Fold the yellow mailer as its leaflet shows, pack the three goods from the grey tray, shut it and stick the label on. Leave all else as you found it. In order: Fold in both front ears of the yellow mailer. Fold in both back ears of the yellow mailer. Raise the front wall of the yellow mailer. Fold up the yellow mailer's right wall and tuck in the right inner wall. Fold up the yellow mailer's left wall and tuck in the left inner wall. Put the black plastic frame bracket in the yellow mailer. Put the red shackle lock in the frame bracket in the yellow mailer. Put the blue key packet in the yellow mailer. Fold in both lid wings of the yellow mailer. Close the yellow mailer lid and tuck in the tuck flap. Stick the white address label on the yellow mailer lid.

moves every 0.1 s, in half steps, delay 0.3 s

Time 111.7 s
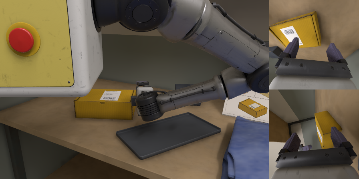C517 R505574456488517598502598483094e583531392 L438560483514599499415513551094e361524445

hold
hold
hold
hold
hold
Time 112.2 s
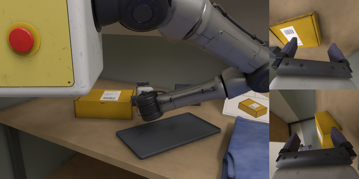C517 R506574456488517598502598483094e583531392 L438560483514599499415512551094e361524445

hold
hold
hold
hold
hold
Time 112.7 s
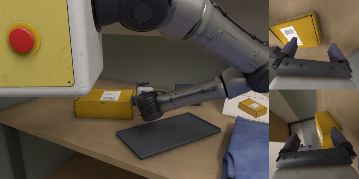C517 R506574456488517598502598483094e583531392 L438560483514599499415512551094e361524445

done
